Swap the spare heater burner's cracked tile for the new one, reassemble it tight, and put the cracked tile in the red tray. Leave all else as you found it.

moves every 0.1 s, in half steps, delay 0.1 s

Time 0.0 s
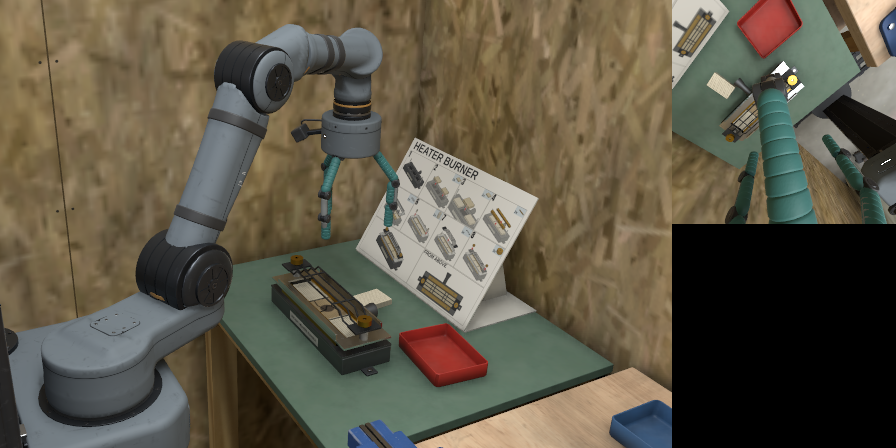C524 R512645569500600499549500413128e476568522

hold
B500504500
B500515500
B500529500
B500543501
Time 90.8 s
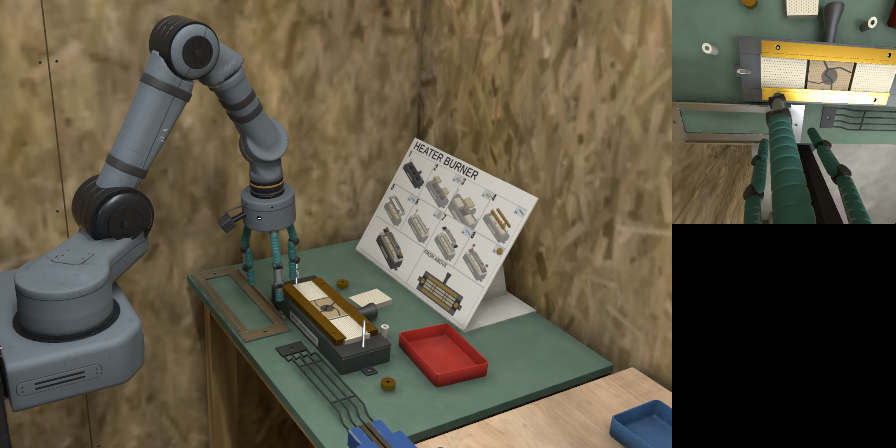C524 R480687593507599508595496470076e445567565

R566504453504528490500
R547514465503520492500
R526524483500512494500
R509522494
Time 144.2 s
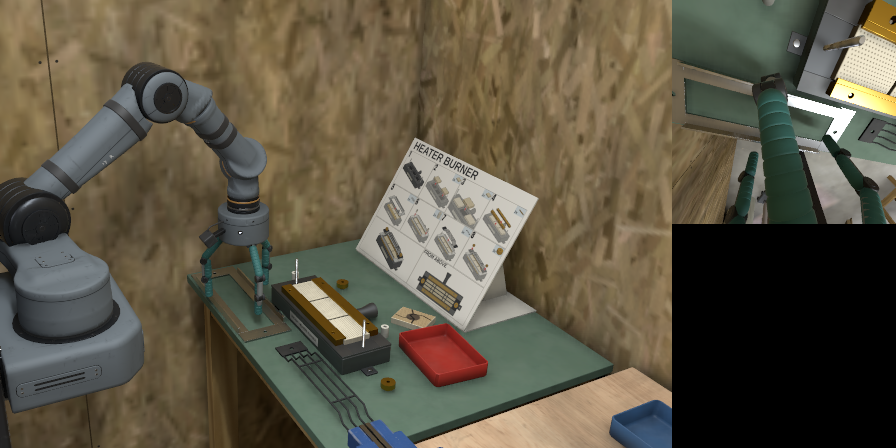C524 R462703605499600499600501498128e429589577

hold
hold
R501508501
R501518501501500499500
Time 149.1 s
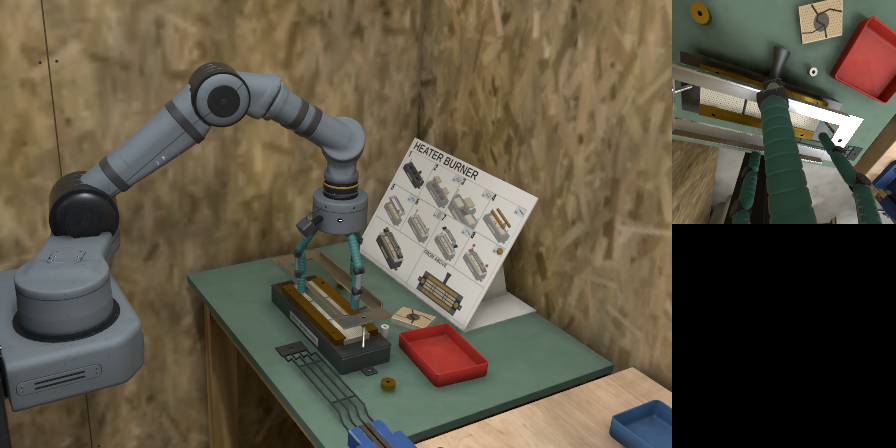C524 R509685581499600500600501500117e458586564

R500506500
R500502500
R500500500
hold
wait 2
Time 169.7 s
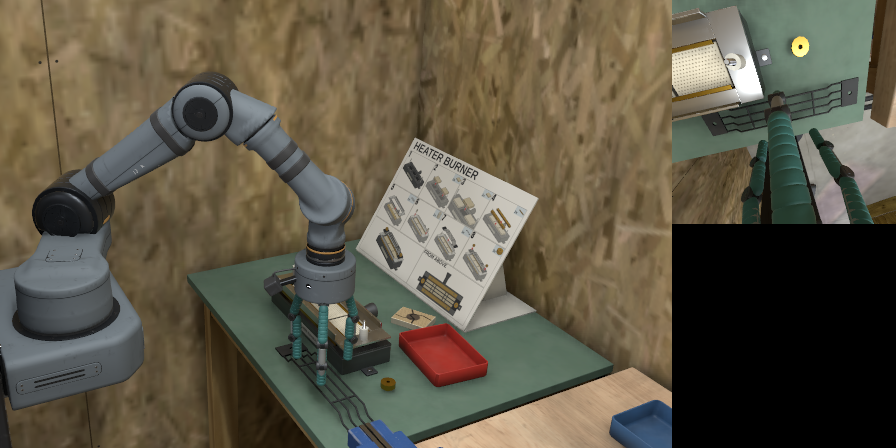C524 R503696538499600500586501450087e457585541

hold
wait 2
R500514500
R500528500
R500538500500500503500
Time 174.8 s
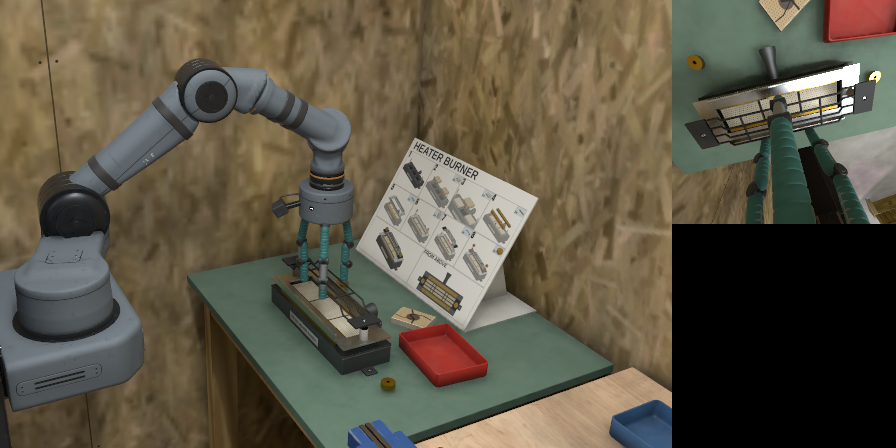C524 R502683586499600500586501449072e452585566

hold
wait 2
R500506500
R500514500
R500514500
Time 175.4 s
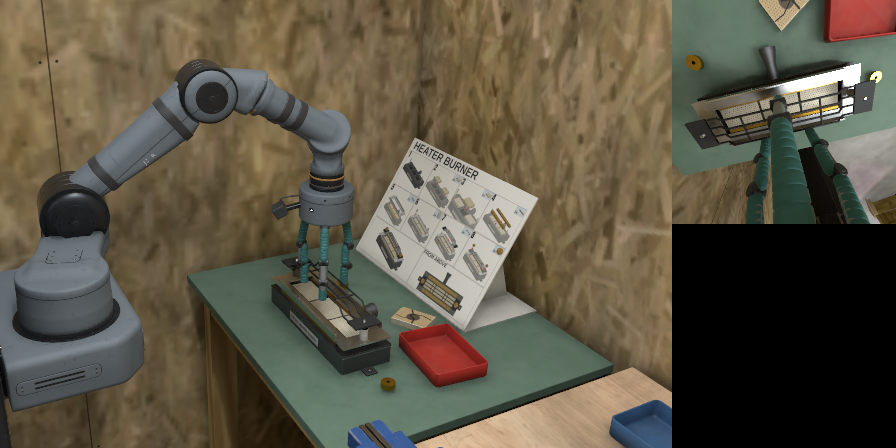C524 R502684586499600500586501449072e452585566

R500510500500500500515
hold
hold
hold
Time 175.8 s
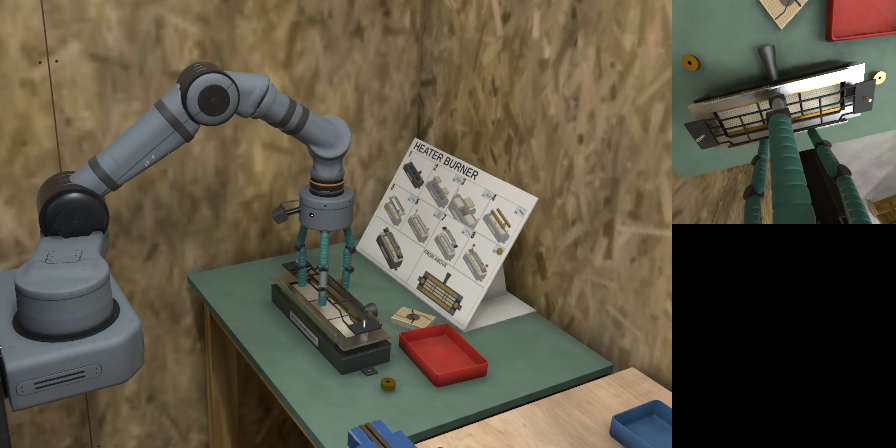C524 R502686586499600500586501449085e453586567

hold
hold
R500480500
R501460496501498499460
R512454478501494499460
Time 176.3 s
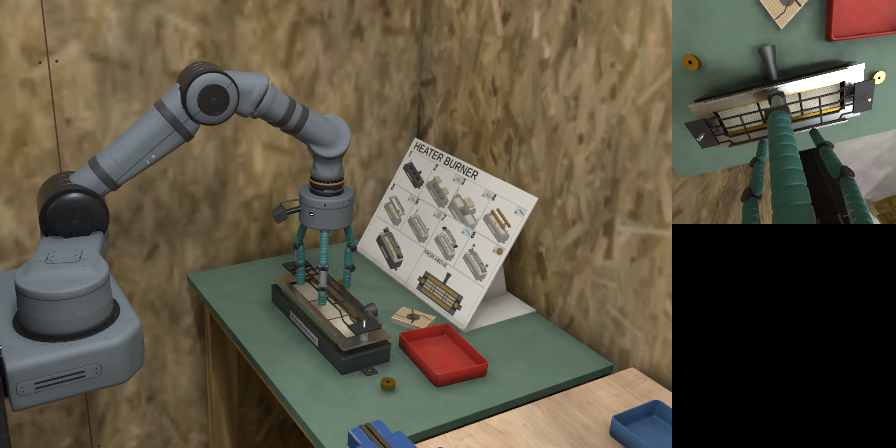C524 R502684586499600500586500449088e452586566

R525462456500488500460
R543472433499482501460
R555482416499478501467
R559492406500476500500
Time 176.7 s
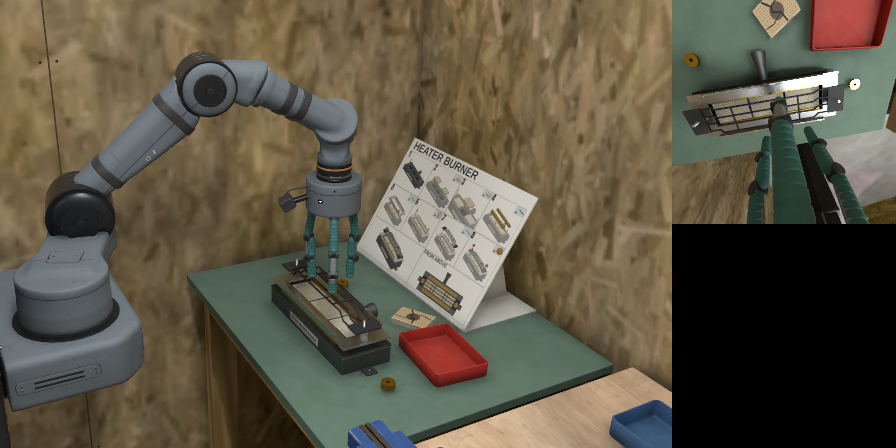C524 R507676578500600500590500456063e454581561

R558502405500474500500
R558516407500474500500e551522455
R558528407500476500500
R552546416499478499500
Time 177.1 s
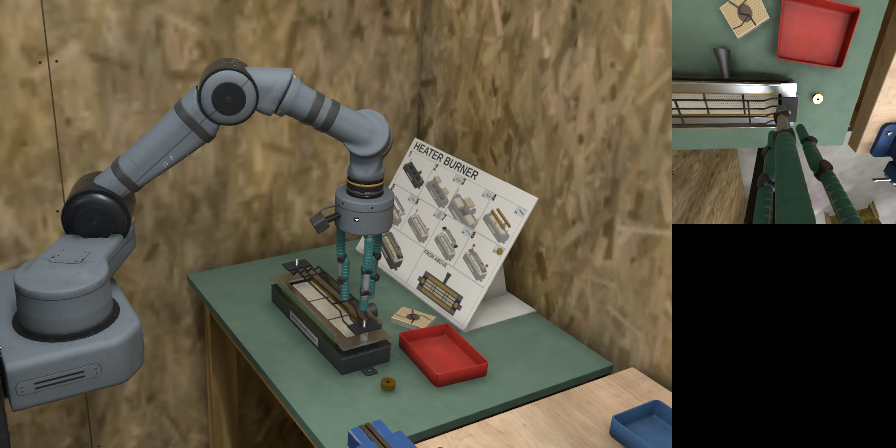C524 R520676558499600500597501474039e465583552

R546562427499480499500
R533576448499486499500
R523582466500490497500
R512568483
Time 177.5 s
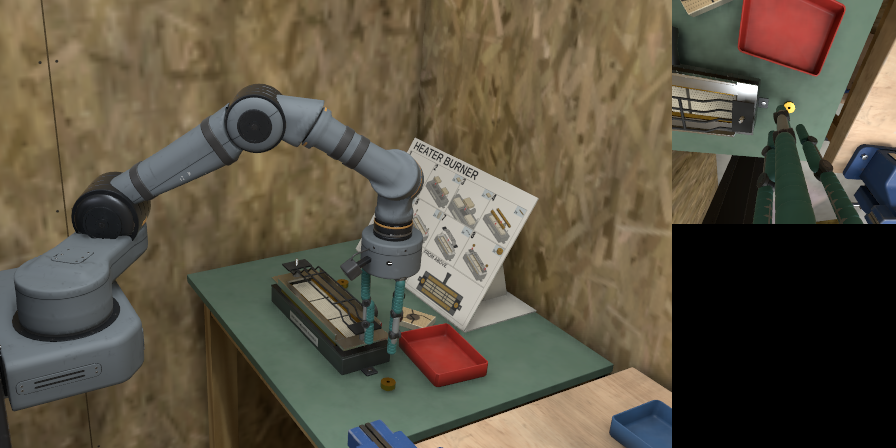C524 R530689542499600500599501488039e477591543

R503548494
R499524501
R500508503
hold
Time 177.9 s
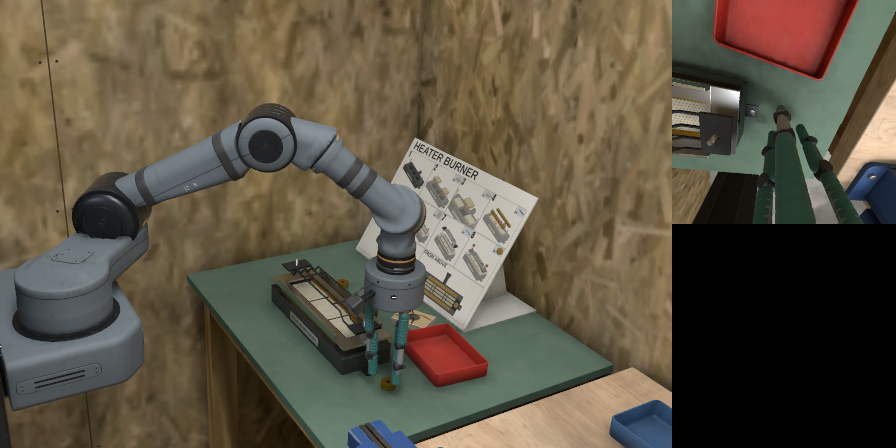C524 R532700540500600500600500491039e480596542

R500500500
hold
hold
R500510500
R501520501
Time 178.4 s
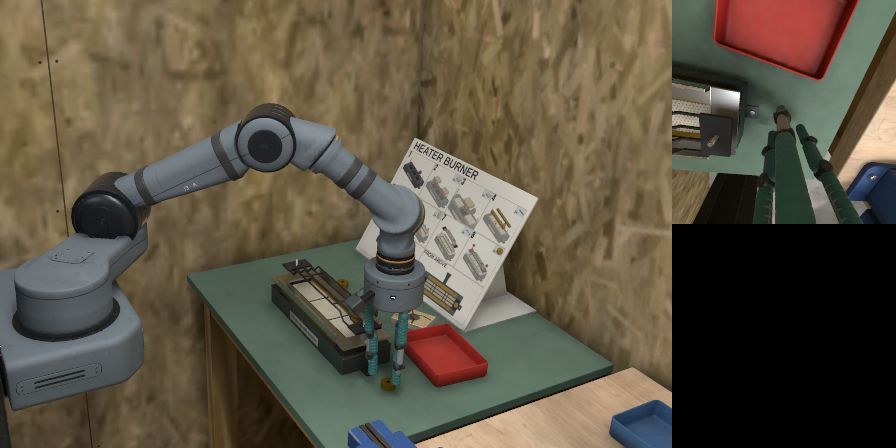C524 R532700540500600500600500491039e480596542

R501526501
R503526500500500500476
R500520500
R500512500
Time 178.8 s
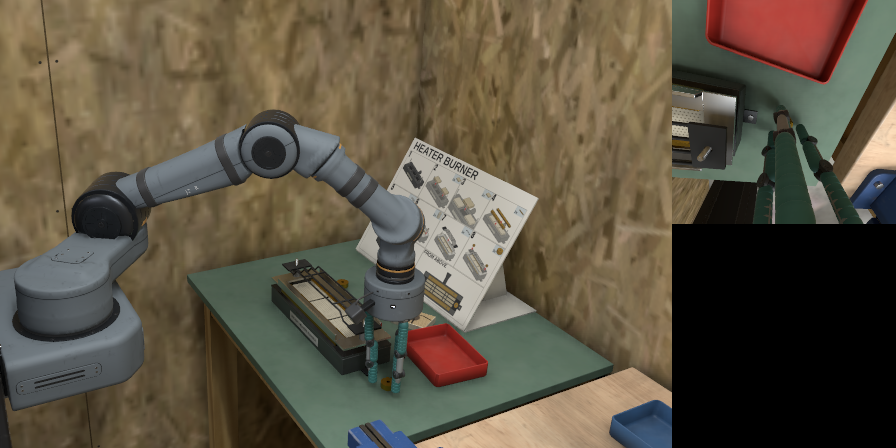C524 R532705540500600500600500491039e481599542

hold
hold
hold
hold
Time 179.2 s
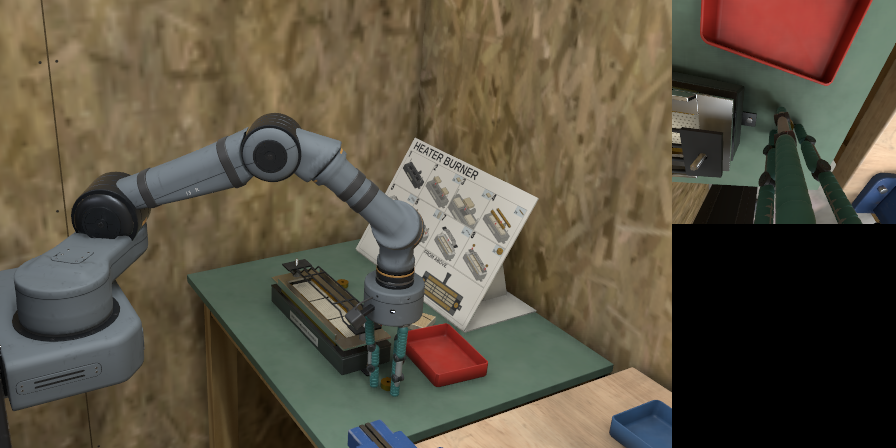C524 R532706540500600500600500490030e482600542

hold
hold
hold
R500482500
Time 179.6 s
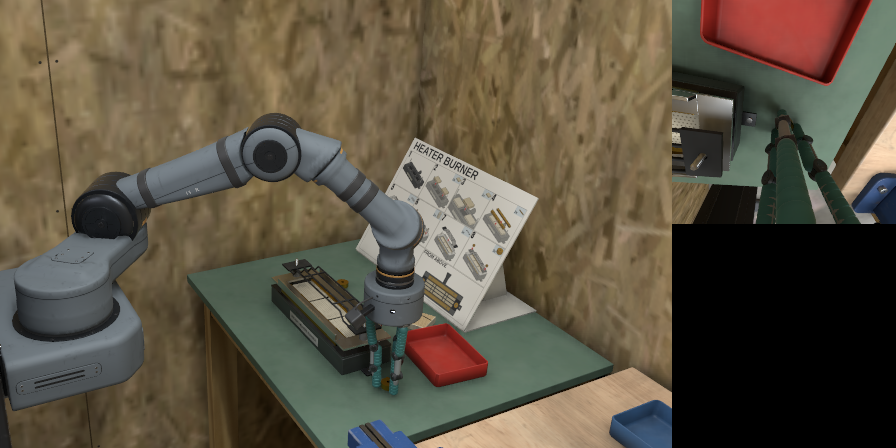C524 R532706540500600500600500491025e482600542

R499460501
R494438508e476470507
R488426517
R481420529
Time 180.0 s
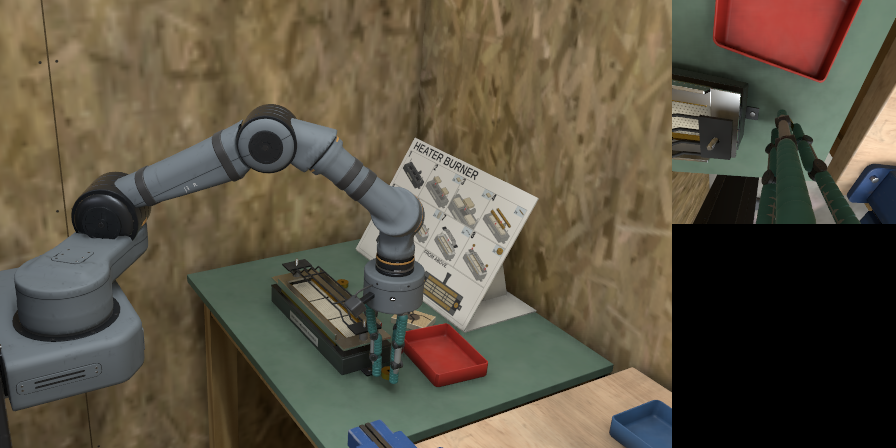C524 R532699541501600500600499491024e479596543

R477420539
R471430548
R467442555
R468462553
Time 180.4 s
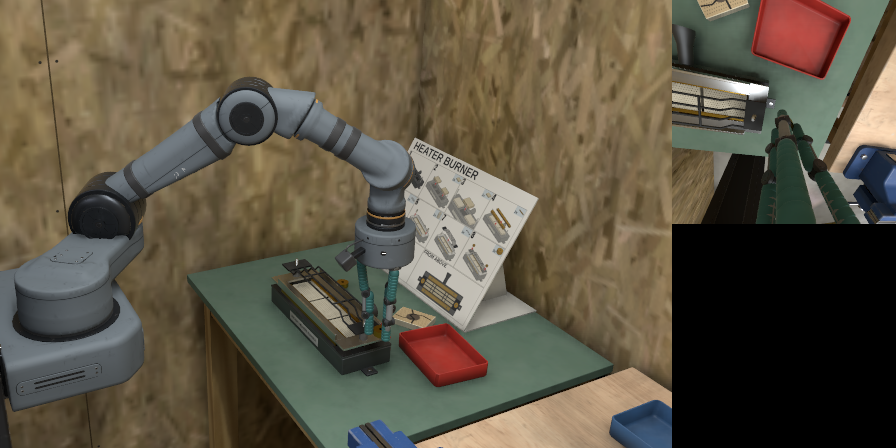C524 R527682548501600500600499490024e471586547

R474482545
R484504527
R493518513
R499518504
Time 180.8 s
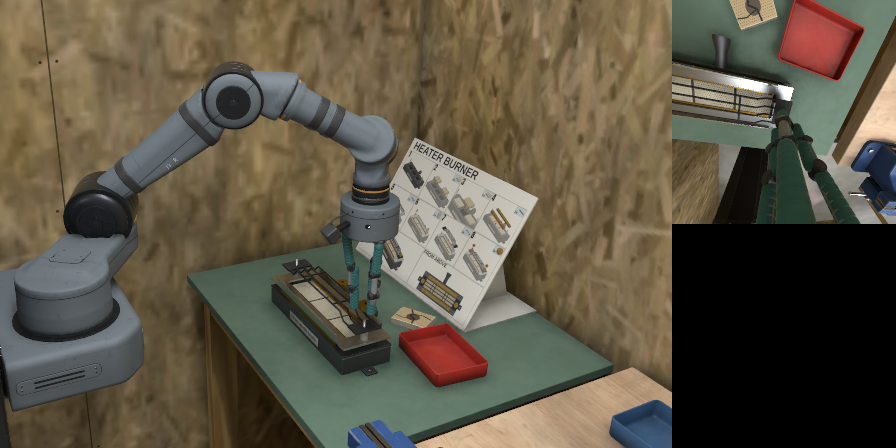C524 R521677558500600500600500490024e465583552

hold
R500502500
hold
hold
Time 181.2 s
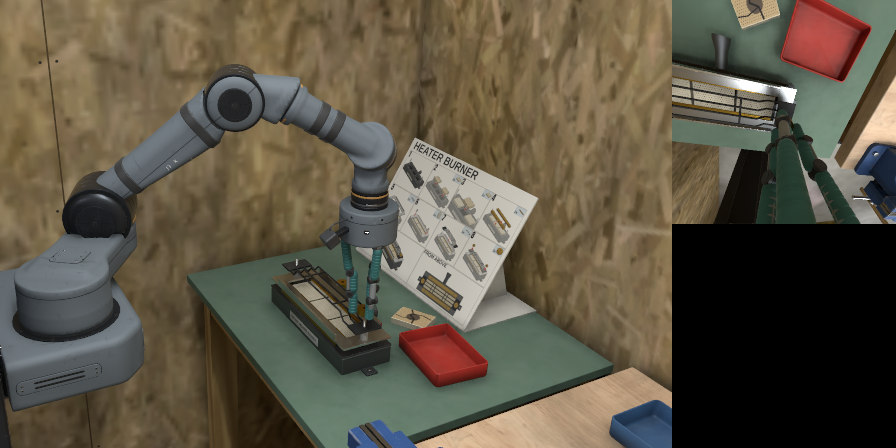C524 R521680558500600500600500491024e466584552

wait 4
R500502500
R500504500
R500508500
R500508500
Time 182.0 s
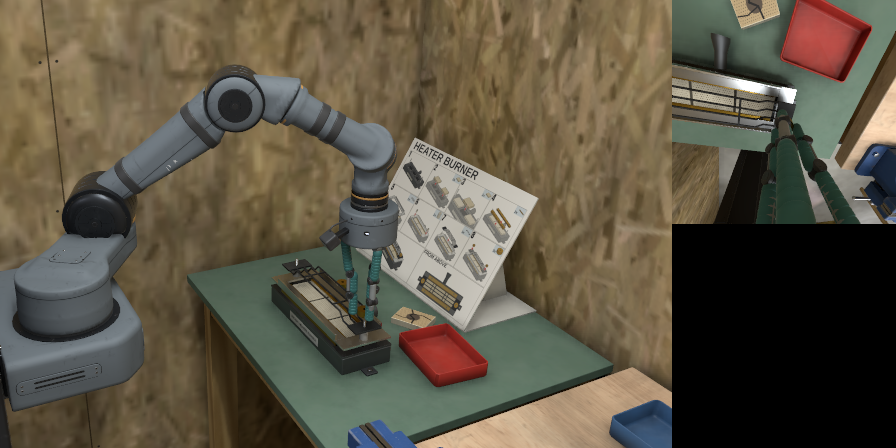C524 R521680558500600500600500491024e466584552

R500510500
R500512500
R500514500
R500512500
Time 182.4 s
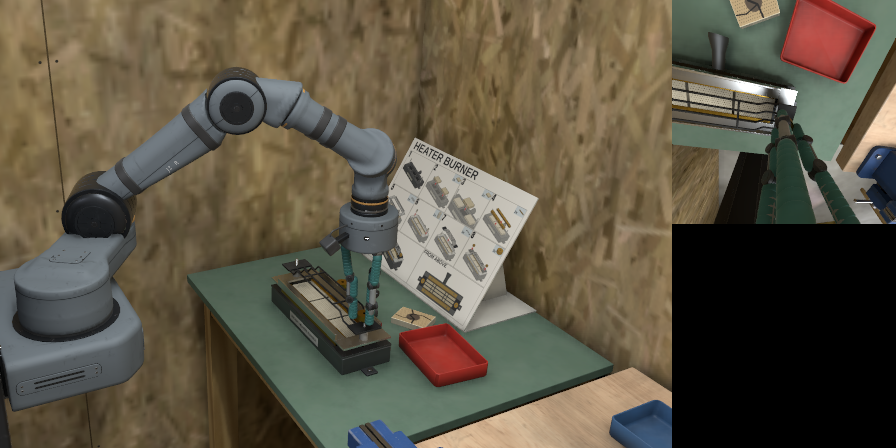C524 R521683558500600500600500490024e467585552

R500508500
hold
hold
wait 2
R500500500500548500500
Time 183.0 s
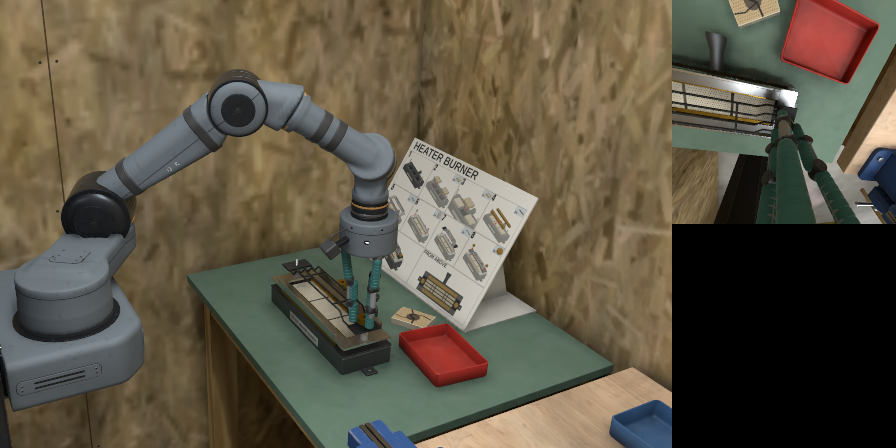C524 R521684558500600500600500491024e467586552

R500498500500596500500e496512501
R503498500500614500500
R503498500500614500500
R503498500501614501500
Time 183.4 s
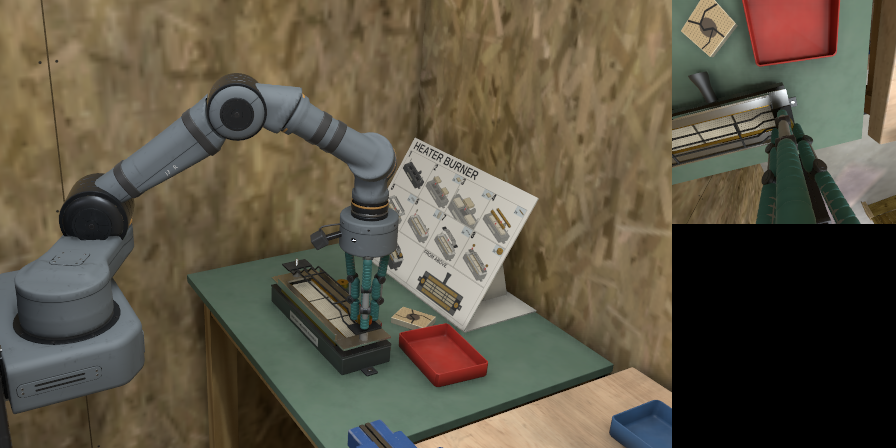C524 R521684558500600500579500439024e466588552

R503498500503614500500
R503498500501614499500e494512500
R503498500500614500500
R501498501501616499500
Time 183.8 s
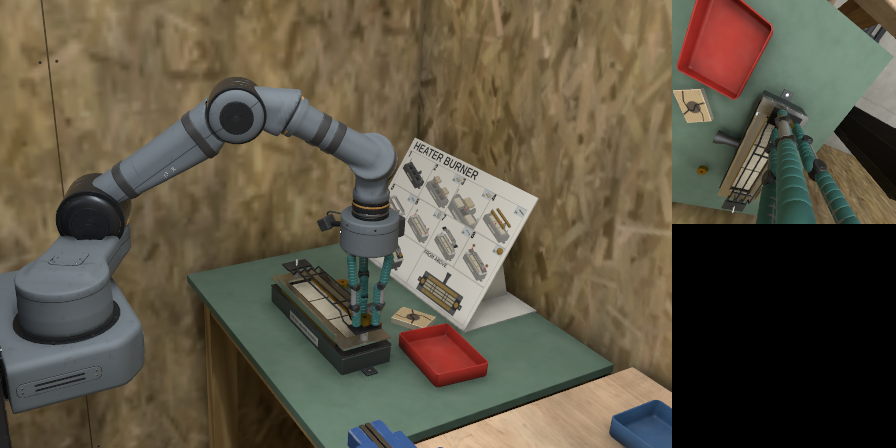C524 R521684558500600500506500400024e466590552

R501498501501616499500
R501498501501616499500e496512501
R501498501501614499500
R501498501501616499500
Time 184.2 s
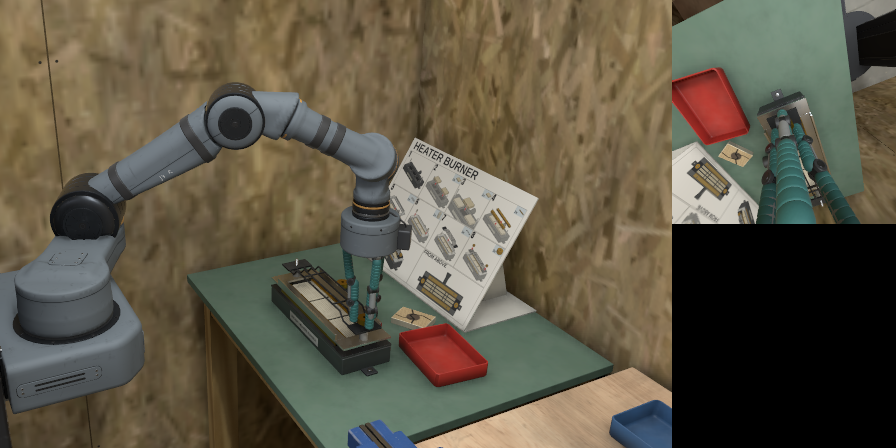C524 R521685558500600500428499430024e466592552

R501498501500616500500
R501498501501616499500
R501498501501614499500
R501498501501614499500
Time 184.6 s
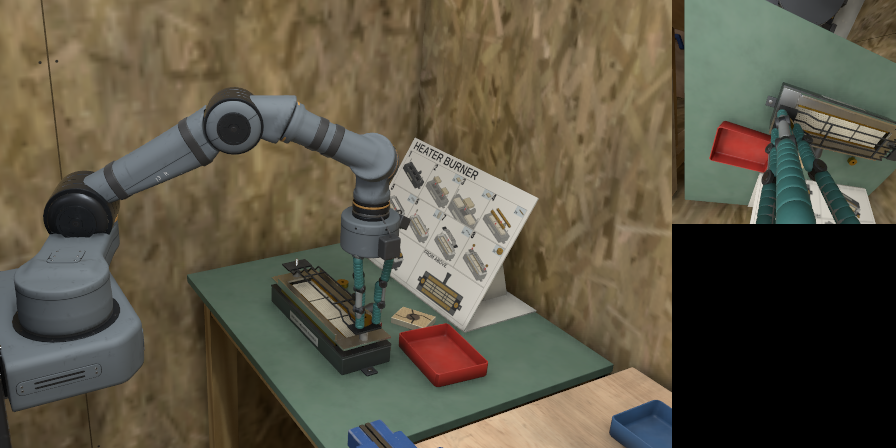C524 R521685558500600500400500509024e465593552

R501498501501616499500
R501498501501616499500
R503498503501616499500
R503498503501616499500e494526497
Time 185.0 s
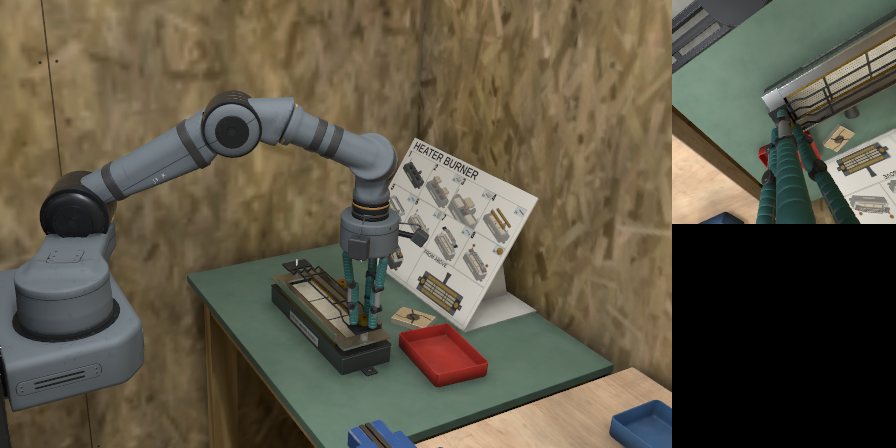C524 R521685558500600500442500581024e465595552

R503500503501608499510
R503498503501572499500
R503500503500522500500
R500502500500458500500
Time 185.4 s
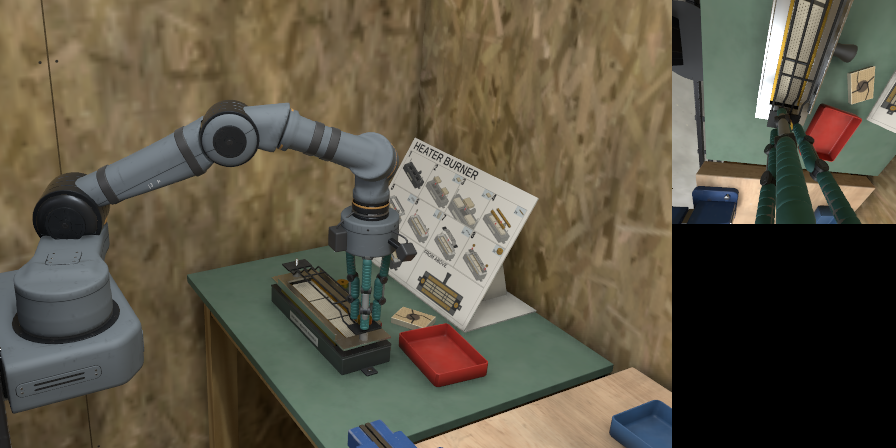C524 R522684558500600500511500599032e464598552

R499502499500406500500
R499500499500382500500e499492499
R500500500500380500500
R500500500500378500500
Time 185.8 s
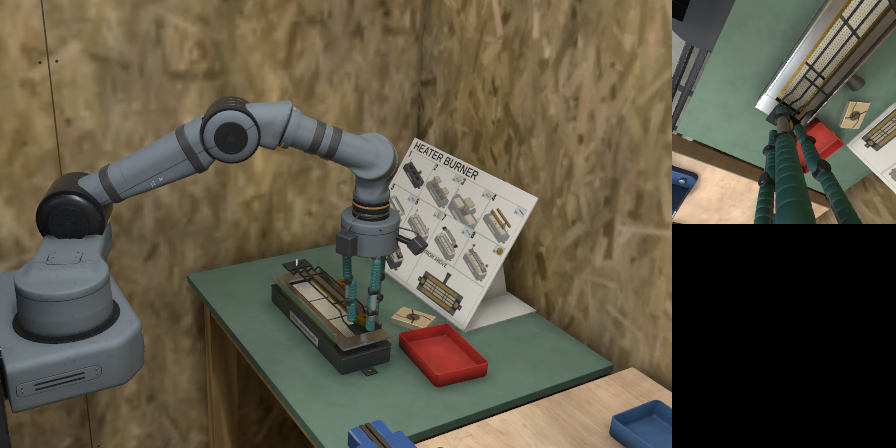C524 R522684558500600500458500591035e464597552

R500500500500380500500
R500500500500378500500
R500500500500380500500e500492500
R500500500500380500500
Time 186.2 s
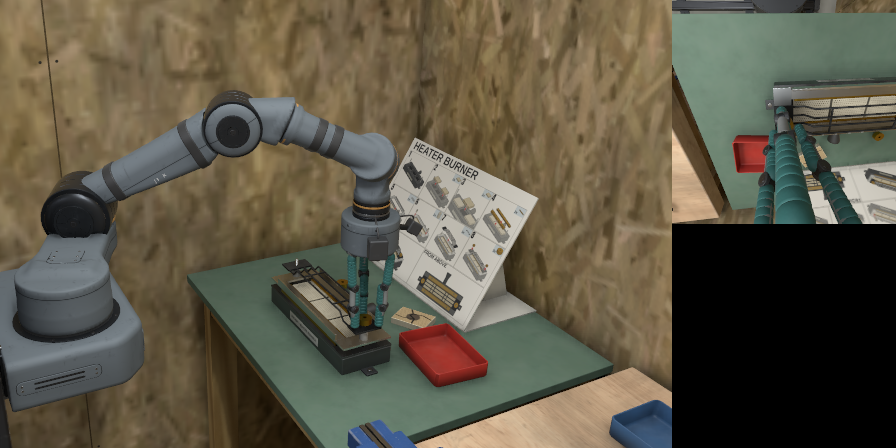C524 R522685558500600500403500524035e465594552

R500500500500380500500
R500500500500380500500
R500500500500380500500
R500498500500380500500e500496500
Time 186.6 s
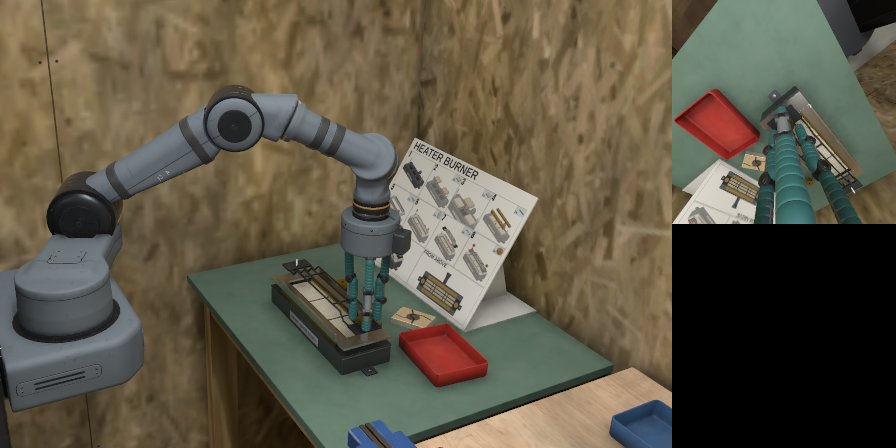C524 R522685558500600500421500439035e466592552

R500500500500378500500
R499500499500380500500
R500500500500380500500
R500500500500378500500
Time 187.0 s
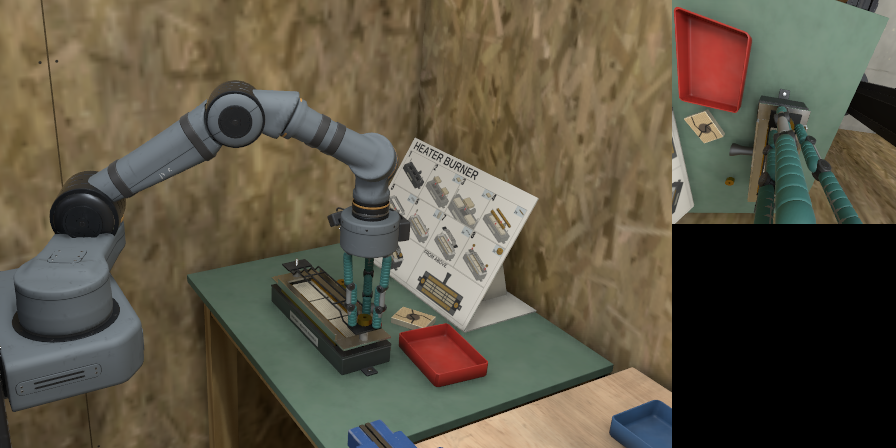C524 R522684558500600500499500400035e466590552

R500500500500380500500
R500500500500382500500e504494499
R500500500500382500500
R500500500500380500500
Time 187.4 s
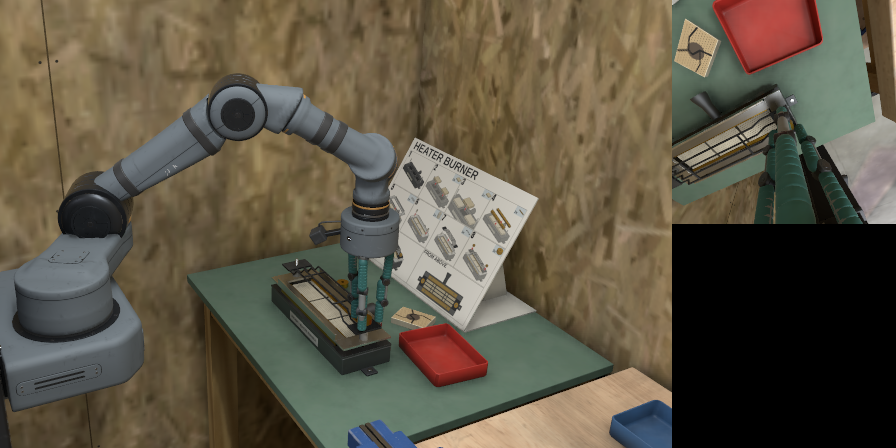C524 R522684558500600500578500437035e467588552

R500500500499388499481
R500500500499426499500
R499500501499470501500
R500500500499492501500
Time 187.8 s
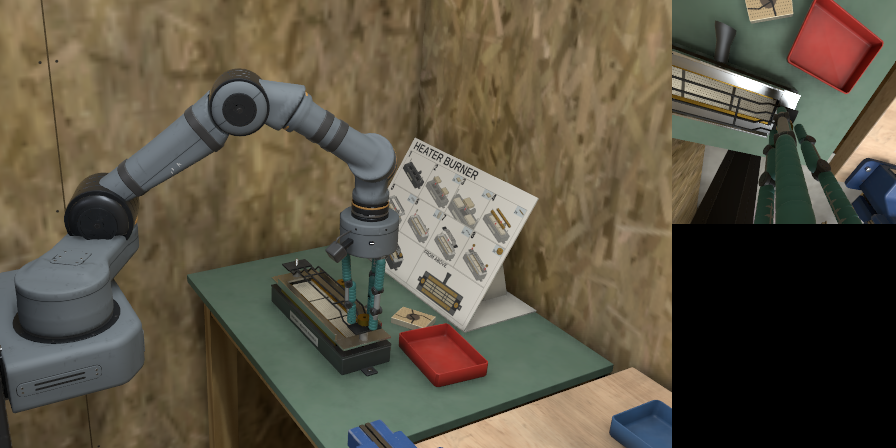C524 R522685558501600500600499508031e467585552

hold
hold
hold
hold
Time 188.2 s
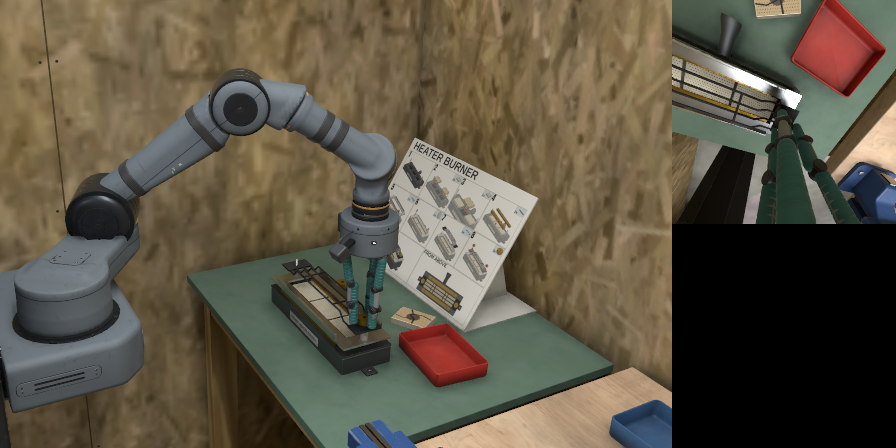C524 R521685558500600499599500512025e468585552

R503500503501550499500e496512501
R503500503501600499500
R503500503501620499500
R503500503501622499500
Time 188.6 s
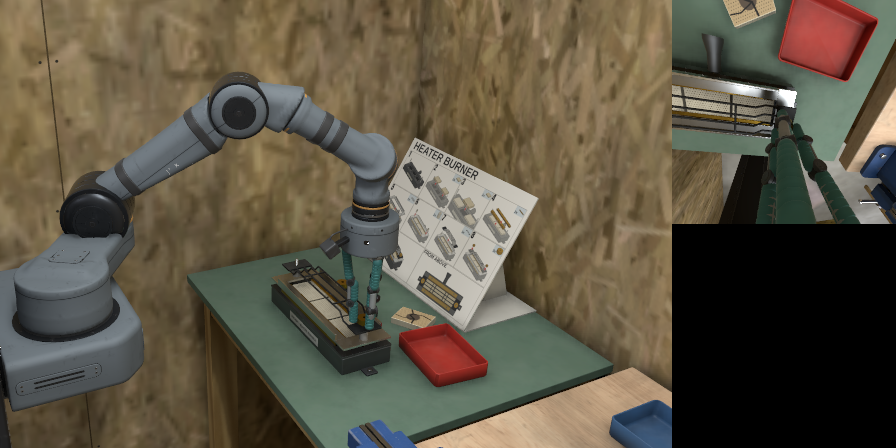C524 R521685558500600500597500476024e467587552

R503500503501624499500
R503500503501622499500e494512500
R503500503501622499500
R503500503501624499500
